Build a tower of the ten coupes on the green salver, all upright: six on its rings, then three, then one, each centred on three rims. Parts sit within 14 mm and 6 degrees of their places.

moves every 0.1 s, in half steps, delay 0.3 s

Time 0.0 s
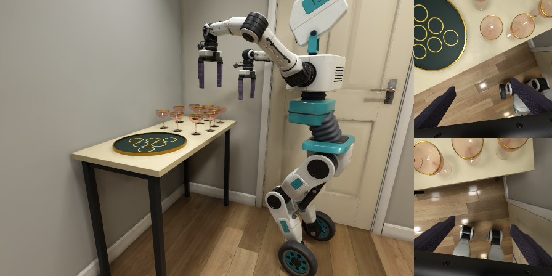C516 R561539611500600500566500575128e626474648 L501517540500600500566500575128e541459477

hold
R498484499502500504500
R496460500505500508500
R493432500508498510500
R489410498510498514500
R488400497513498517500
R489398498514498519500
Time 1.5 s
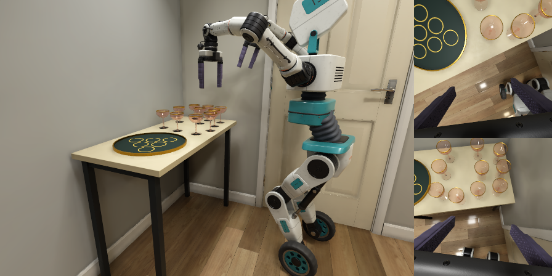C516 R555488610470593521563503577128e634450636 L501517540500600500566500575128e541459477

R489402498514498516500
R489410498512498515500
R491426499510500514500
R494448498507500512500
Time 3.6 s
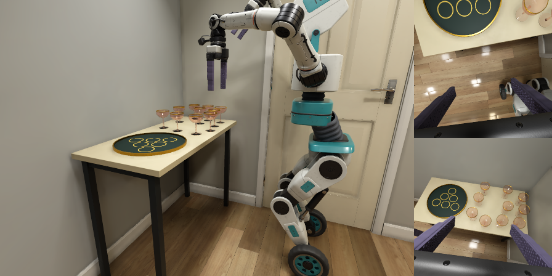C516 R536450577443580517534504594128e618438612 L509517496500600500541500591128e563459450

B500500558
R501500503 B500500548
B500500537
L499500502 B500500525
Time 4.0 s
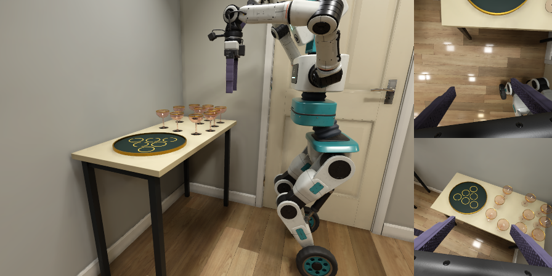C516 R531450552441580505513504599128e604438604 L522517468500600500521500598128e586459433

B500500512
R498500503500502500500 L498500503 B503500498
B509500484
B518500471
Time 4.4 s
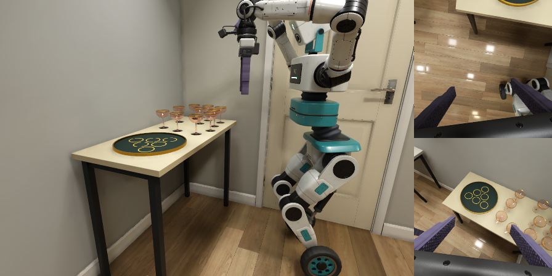C516 R531450541440580499503504600128e597438598 L531517455500600500511500599128e599459427

R496502502 L496502502 B526499459
B533498449
R500502504 L498500503 B538498440
B542498433
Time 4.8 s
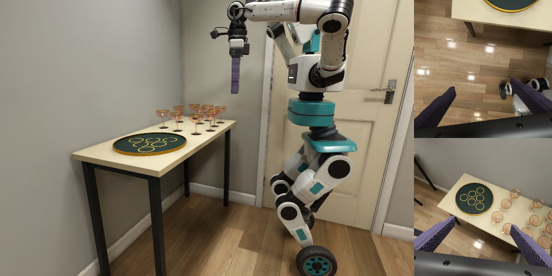C516 R526450549440580503510504599128e596438601 L520517464500600500517500599128e590459430

R499500502 L499500502 B545497428
L499500502 B546496426
B545497428
B542497431
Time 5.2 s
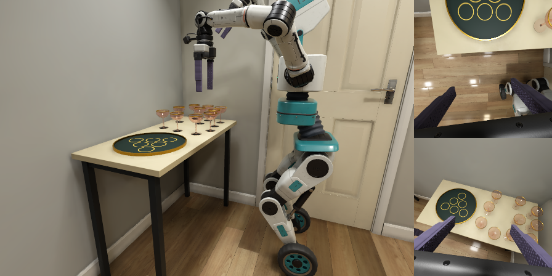C516 R512450576442580514528504596128e591438613 L490517493500600500535500594128e555458445

B539498437
B534498445
B528499456
B520499467
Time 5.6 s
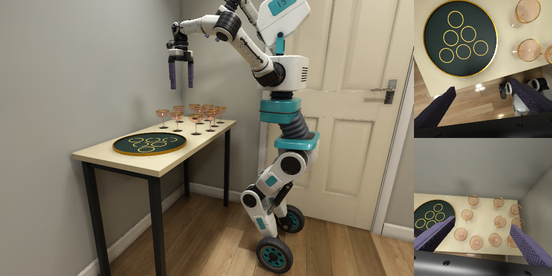C516 R502450613447580527551504586128e588438631 L461517538500600500557500582128e508458480

L502498497 B512500480
R500498496 L502498494
hold
hold
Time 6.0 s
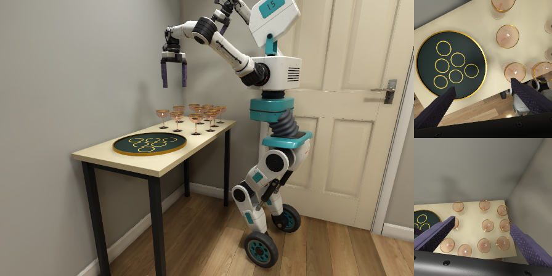C516 R501450629450581533559504581128e588438638 L453517559500600500565500576128e494458495

hold
R499502502
hold
hold
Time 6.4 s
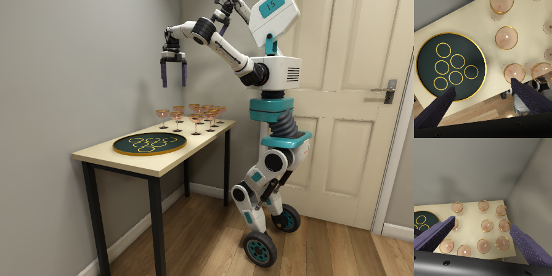C516 R501450629450580533560504580128e588438638 L453517559500600500565500576128e493459496

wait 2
R500494500 L500494500
R500480500e501482498 L500480500e500482500
R500464500e500464500 L500464500e500464500
R500452500e499456497 L500454500e500454500
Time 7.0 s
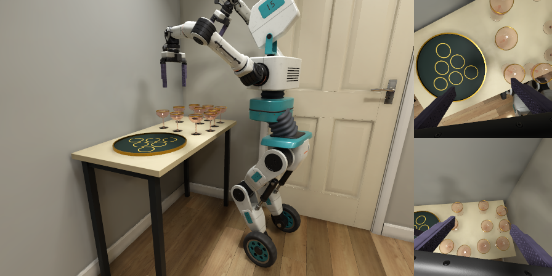C516 R501450629451580533560504580128e588438638 L453517559500600500565500576128e493458496

R500452500e499456494 L500452500e502454501
R500456500e499458497 L500456500e502458501
R500468500e501462506 L500466500e498464499
R500484500e502472511 L500484500e497476498
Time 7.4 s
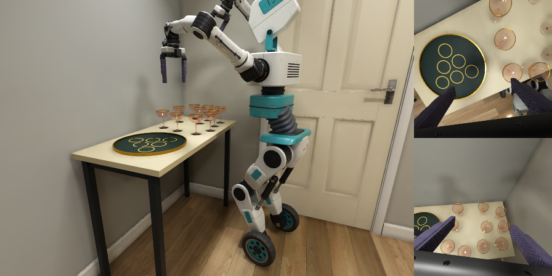C516 R501443629450580533560504580128e588432637 L453510559500600500565500576128e493452496

R500496500e502490508
hold
hold
hold
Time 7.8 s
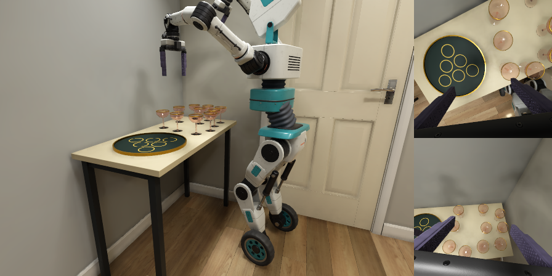C516 R501436629450580533560504580128e588424638 L453503559500600500565500576128e493444496

hold
L498498499
L497500493500498500500
L497502486500494500500
L495502478499490502500
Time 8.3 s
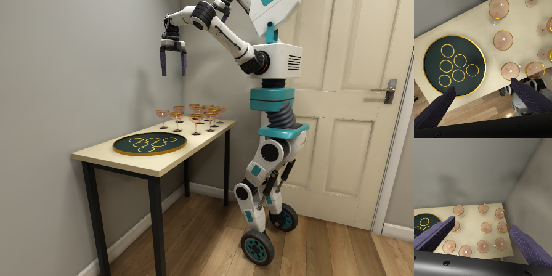C516 R501436629450580533560504580128e588424638 L453503559500600500565500576128e493444496

L494502472501486503500e510502480
L492504464501484503500e513502475
L492508457499482502500e514508471
L492512452500478500500e513514468
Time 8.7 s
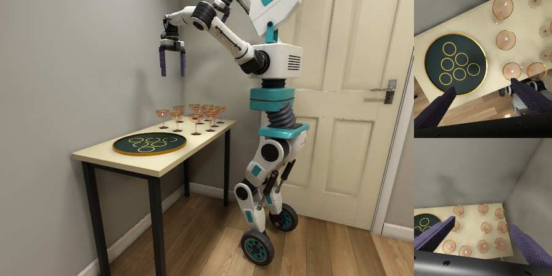C516 R501436629450580533560504580128e588424638 L452503556499600500562501579128e493445494

L495516449502476501500e515518462
L497520448502474501500e516520460
L500526448501474498500e515524462
L501532451502472497500e515530462
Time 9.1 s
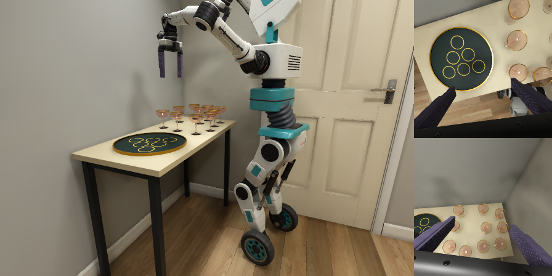C516 R501436629450580533560504580128e588424638 L450505547498600500550501587128e496447488

L505538456502472497500e512538463
L510544462502472497500e512542463
L515550469503474495500e510546466
L517554480504476493500
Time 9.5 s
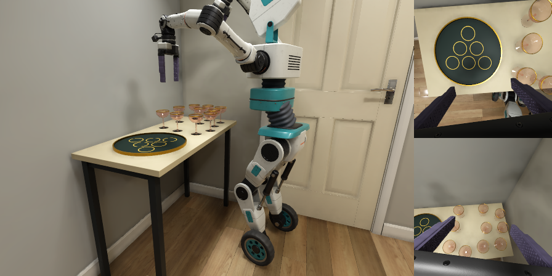C516 R501436629450580533560504580128e588424638 L450512535499600502528498596128e500455476

L520556494505478492500e502552478
L522558507505480492500e495558485
L524558518503484492500e492558490
L528556530503486492500e488556497
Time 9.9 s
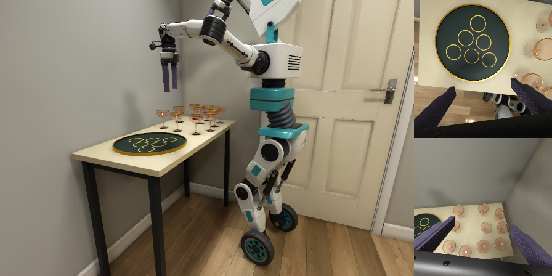C516 R501436629450580533560504580128e588424638 L453521529502600505511495599128e502464471

L530552543504490493500e480560506
L529548554503494495500e475556513
L531542560502496497500
Re498500499 L532534565e471544527
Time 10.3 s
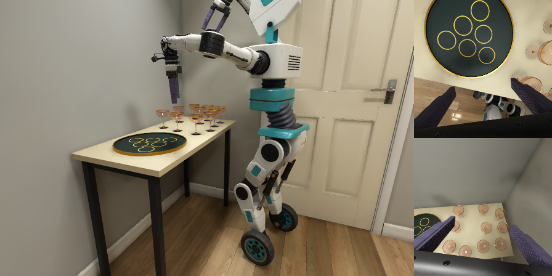C516 R501436629450580533560504580128e588424638 L459536534507599510496490599128e499479469

L532526568e465538532
L531520574500502504500e463530540
L531516570498504506500e463516543
L528508563497506508500e467508541
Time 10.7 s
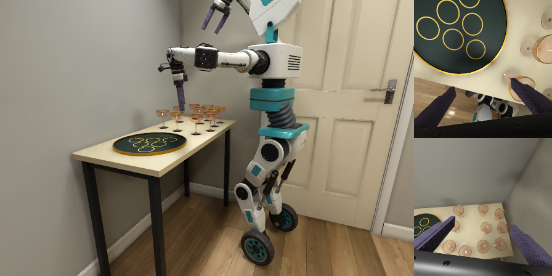C516 R501436629451580533560504580128e588424638 L465544545509599511493489599128e495487473

L526502559498506511500e467502548
L525500554497506512500e470494543
L522496547496504514500e472486544
L518494542498504515500e476480542
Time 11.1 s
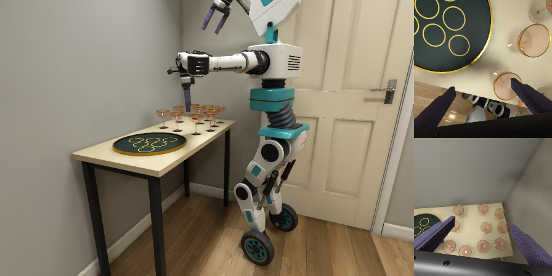C516 R501436629451580533560504580128e588424638 L472547561505599510496491599128e487492482

L515492536496506517500e479478541
Re501498506 L512492529496506517500e482474539
L508492524496504517500e486474536
L504490519498502515500e490472531
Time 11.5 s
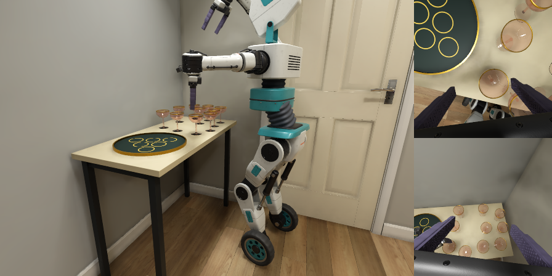C516 R501436629451580533560504580128e588424638 L476546571495600506501494600128e480489493

L503490514498502515500e492474528
L502490511497502512500e493474522
L500492507497502512500e496472521
L498492506498500511500e498476515
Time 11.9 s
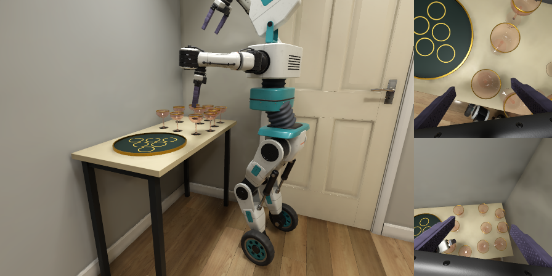C516 R501436629451580533560504580128e588424638 L478544577480598504505497600128e477482502

L500492504499500509500e498484511
L499494502e500488507
L499498502500500504500
hold
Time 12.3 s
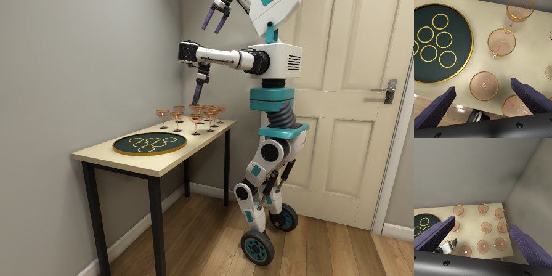C516 R501436629451580533560504580128e588424638 L478543579472596502506499600128e476478505

L500500500
hold
hold
L500518500500502500484
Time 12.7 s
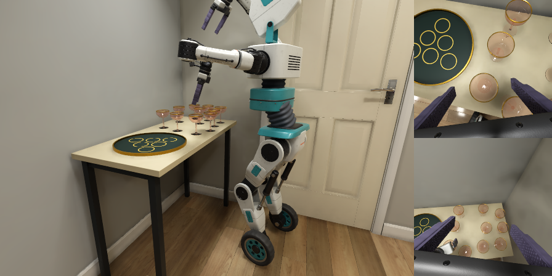C516 R501436629450580533560504580128e588424638 L478542579469595502506500600128e476476507

L500538500
L498550499
L498550499
L499540502
L499526502
